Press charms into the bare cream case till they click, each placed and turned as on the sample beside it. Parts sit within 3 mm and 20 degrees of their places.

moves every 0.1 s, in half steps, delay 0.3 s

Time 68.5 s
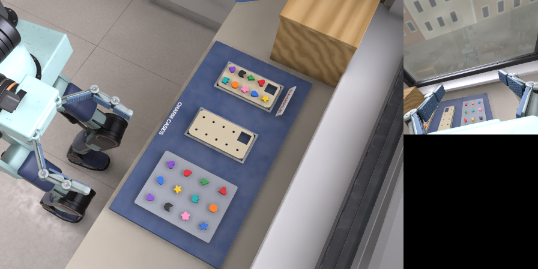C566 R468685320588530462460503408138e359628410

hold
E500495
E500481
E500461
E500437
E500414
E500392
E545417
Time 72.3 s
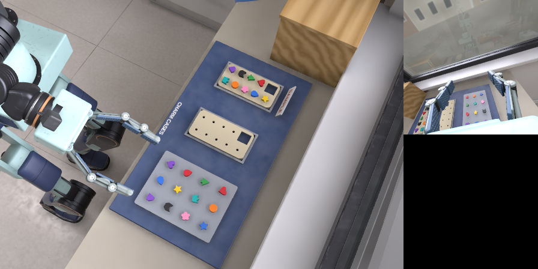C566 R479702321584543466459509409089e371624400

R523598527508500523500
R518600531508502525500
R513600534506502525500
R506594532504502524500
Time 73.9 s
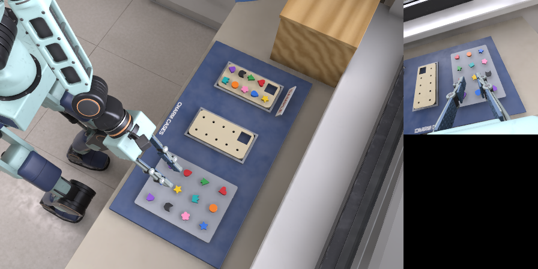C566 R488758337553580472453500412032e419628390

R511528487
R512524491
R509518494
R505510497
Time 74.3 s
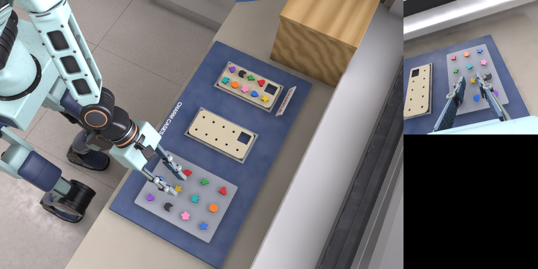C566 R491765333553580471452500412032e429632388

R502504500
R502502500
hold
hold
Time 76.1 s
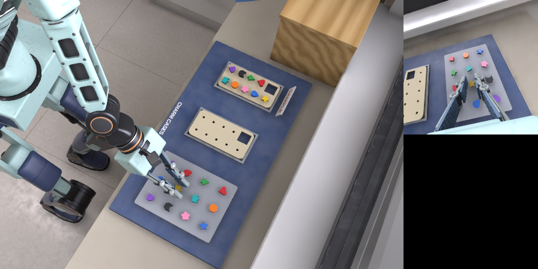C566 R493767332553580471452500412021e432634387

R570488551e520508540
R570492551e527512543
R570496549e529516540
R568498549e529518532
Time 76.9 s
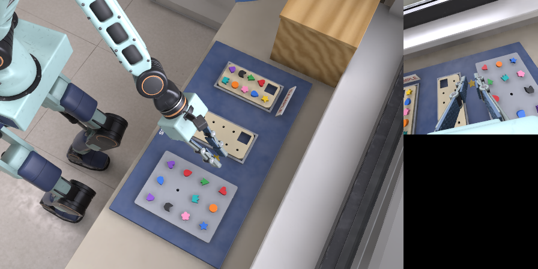C566 R519759350552580471452500412021e435635400

R522522515
R507516504
hold
hold
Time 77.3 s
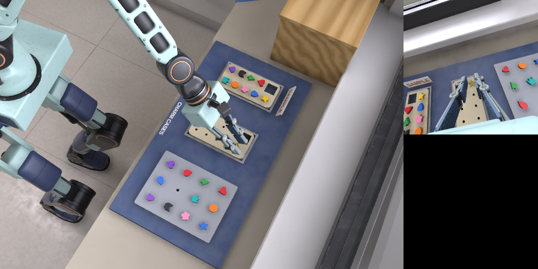C566 R531763358553580472452500412021e443640405

hold
R500506498
R500512498
R500512498
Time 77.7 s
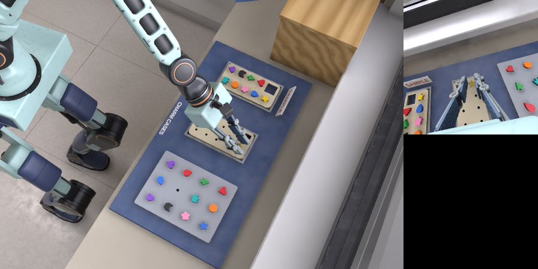C566 R532765359553580472453501412021e444642407

R500510498
R500508500
R500508500
R500506500
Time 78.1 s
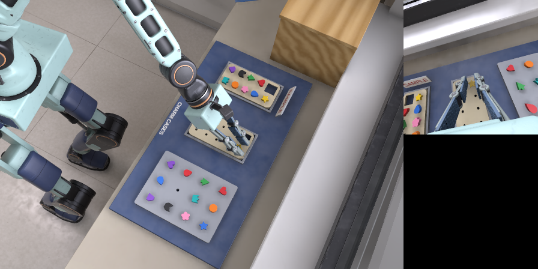C566 R532767359553580472453501412021e446643408

R500506500
R500504500
hold
hold
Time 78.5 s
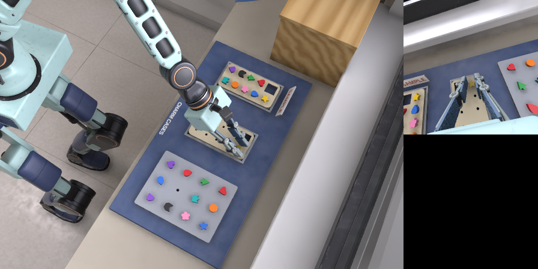C566 R532768359553580472453501412021e447645409

R500508500
R502516500
R502522500
R504528499
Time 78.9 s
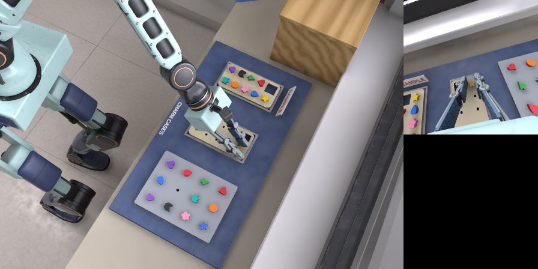C566 R532769358553580472453501412021e447645409

hold
R504522499
R502512500499500502500
R500502502498500500500
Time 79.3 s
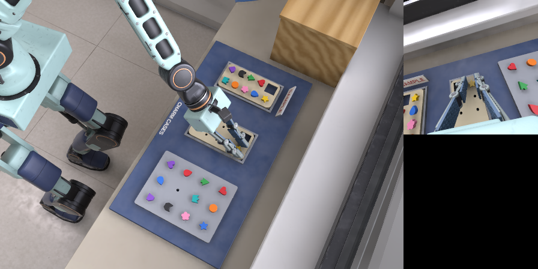C566 R532769358554579472453501412021e449646410

R499496502500500498500
R498492500500500498500
R500494500
hold
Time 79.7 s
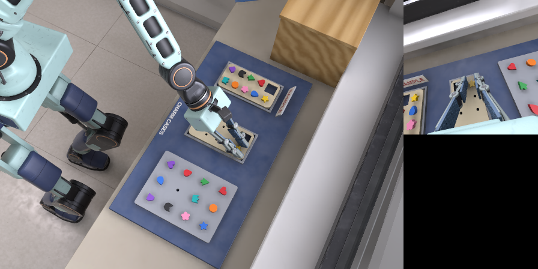C566 R532769359554579471452500412021e448646412

hold
R500502500
R500504500
R500504500
R500502500500500500510
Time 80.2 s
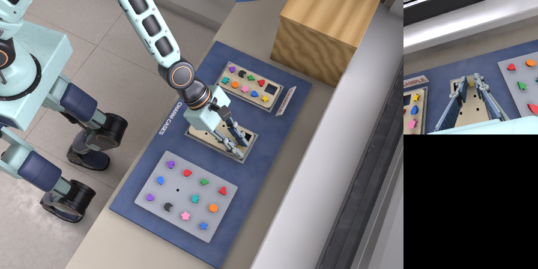C566 R532768359555578471452500412021e448646413

R500502500500500500507
hold
hold
hold
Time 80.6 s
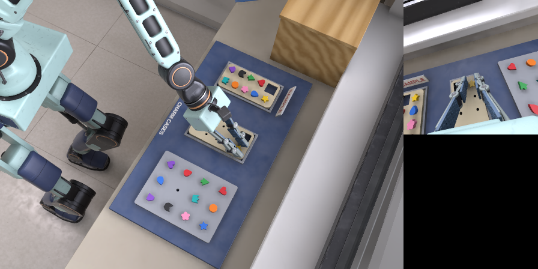C566 R532769359555578471452500412022e448646413

hold
R498488500
R498476499500500500504
R490464486500494500500
R480462470500488500500
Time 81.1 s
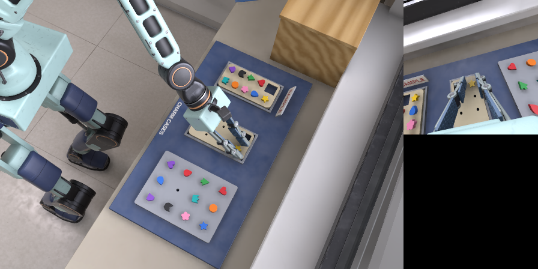C566 R532769359555578471452500412028e448647413

R472468453500478500500
R466480447500470502500e462472404
R465488441500466500500e467482407
R465494441500464500500e475492417
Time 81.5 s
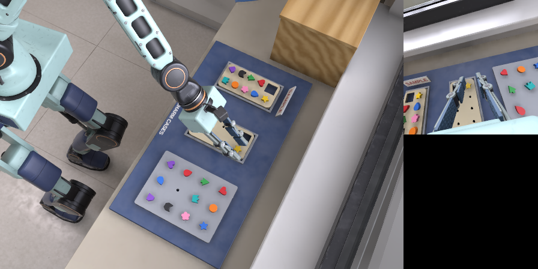C566 R529761354557578474458500409032e443641406

R465500441500464500500
R467506440500464502500
R472514447500466502500
R481518455500468500500
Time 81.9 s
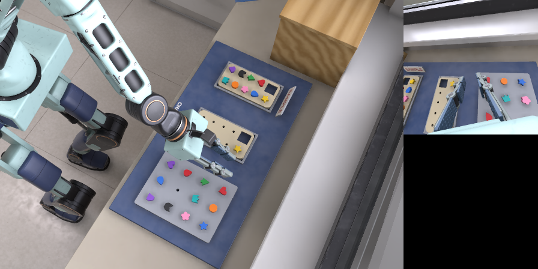C566 R521759341561578489483500401032e436636387

R491516471500476500500
R499510488500486500500
hold
R502502500
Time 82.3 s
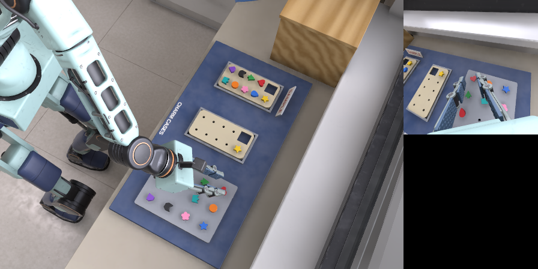C566 R516762331562579505508500400032e437640375

hold
hold
R509512502
R519526503
R521530503
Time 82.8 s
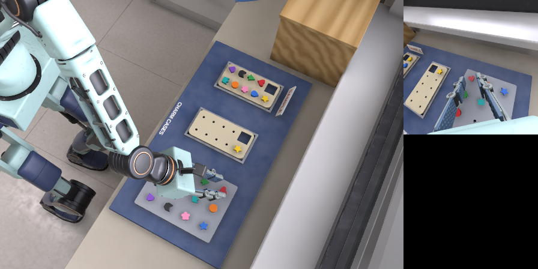C566 R516763330561579507512500401032e439642373

R517524502
R513514501
R508510500
R504504501
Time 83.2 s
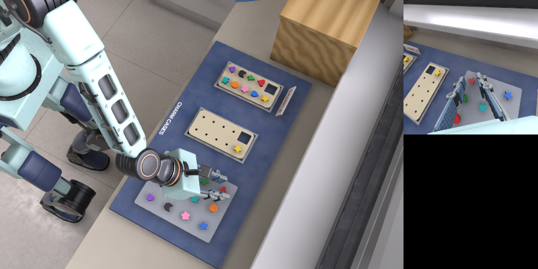C566 R519767331561579507512500401032e442645371

hold
R500502500
R500502500500502500468
hold
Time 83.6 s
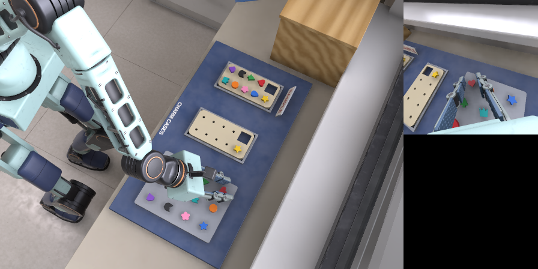C566 R521769331561579507512500401032e444647371

R500500500
hold
hold
hold
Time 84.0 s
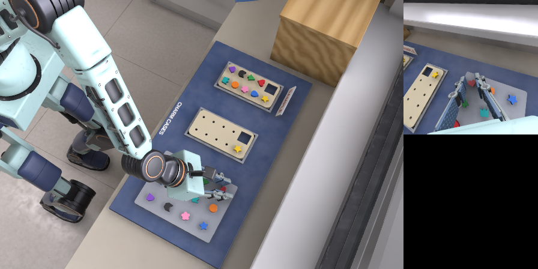C566 R521770331562579507511500401021e444647371

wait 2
R500488500
R501476504
R503466520500506500500
R508462539500512500500
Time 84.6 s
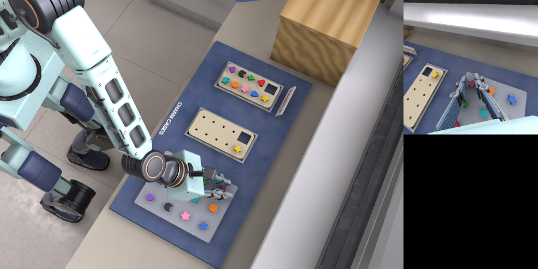C566 R521770331561579507511500401020e444647371

R516466564500522500500
R519476584500530500500
R519488594500534500500
R518494597500534500500
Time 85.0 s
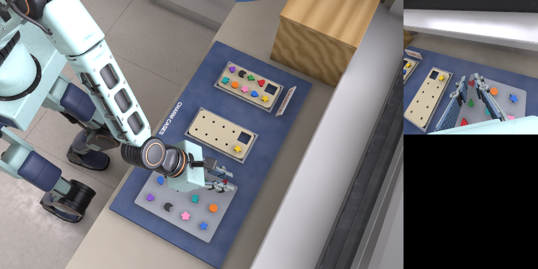C566 R522763335562578504506500400020e440642376

R518502588500532502500
R516508583500530502500
R515516570502530500500
R512522555500532498500
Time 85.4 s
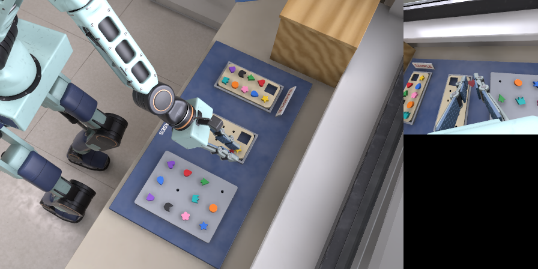C566 R526759354561578489482500402020e436636391

R509520535500528498500
R506514517500518498500
R502510501500508500500
hold
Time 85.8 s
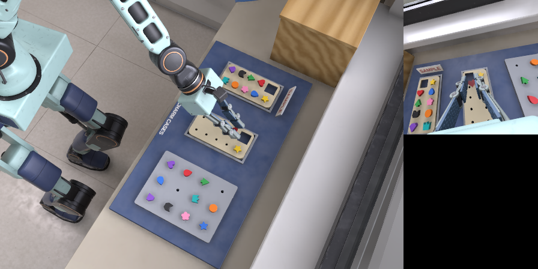C566 R529763369556579475460500408020e440640414

hold
R500500500
R500506500
R500512500e508512517
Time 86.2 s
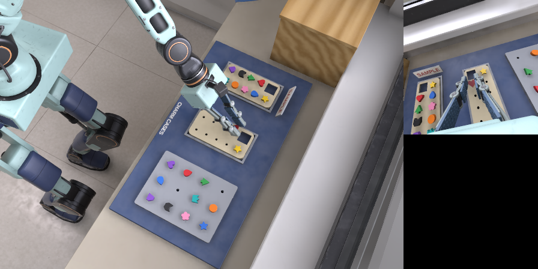C566 R530765371554579470452500412020e442643421

R500512500
R500510502
R500508500
R500508500
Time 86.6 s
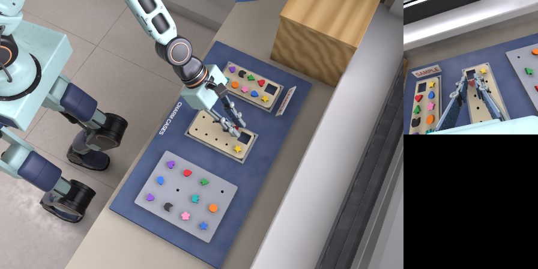C566 R530767371554579471452500412020e443645423

R500508500
R500506500e505510513
Re503506512
hold
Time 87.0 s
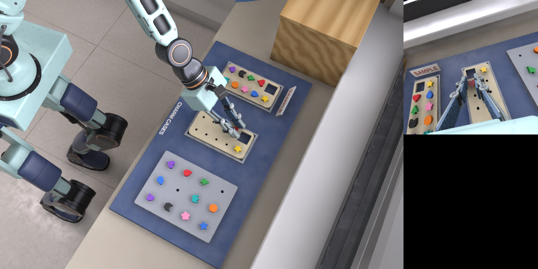C566 R530769372554579471452500412020e444646424

hold
hold
R500508500
R502516500
R502522500
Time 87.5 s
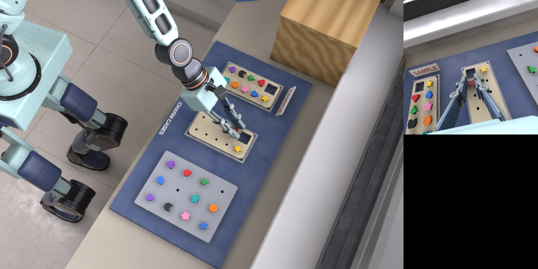C566 R530769372554579471452500412020e445648426

R504528499
hold
R504524499
R502514500498500500500
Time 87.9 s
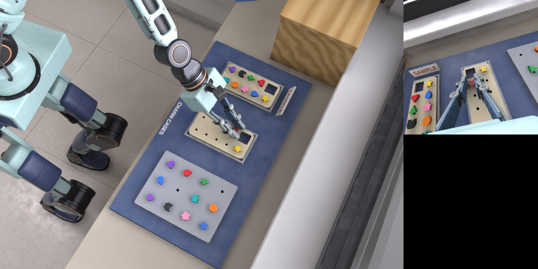C566 R530770371555578470452501412020e446649428

R500504502498500499500
R499498502498500499500
R500492502500498498500
hold
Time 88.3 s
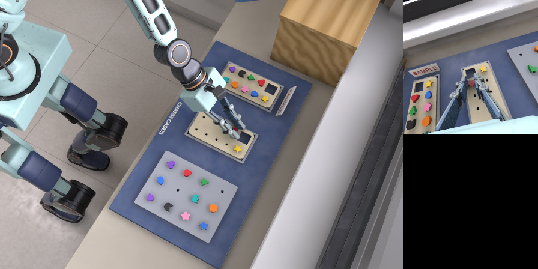C566 R530770371556577469452500412020e445650429

hold
hold
R500502500
R500506500
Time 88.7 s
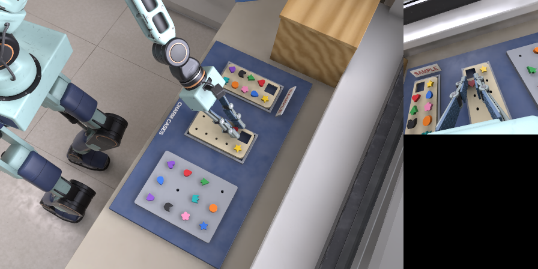C566 R529769372556577469452500412020e445650431

R500506502
R500504502500500500510
R500502502500500500508
hold
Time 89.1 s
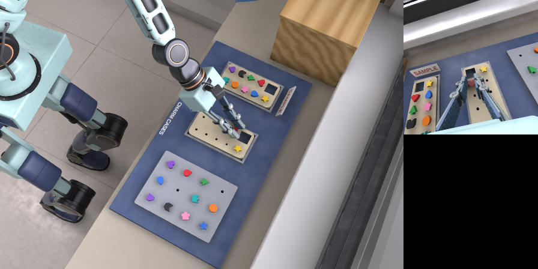C566 R529770372557577469452500412020e445650432

hold
hold
hold
hold
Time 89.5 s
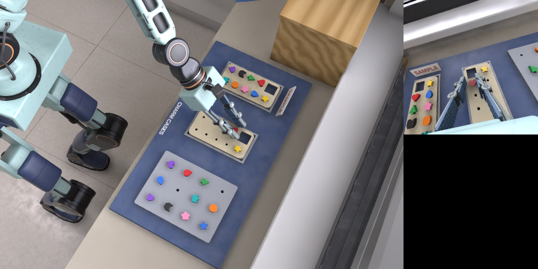C566 R530770372557576469452500412028e445651433

R500490498
R495476497500502500504
R482466492500506500500
R465466484502512501500
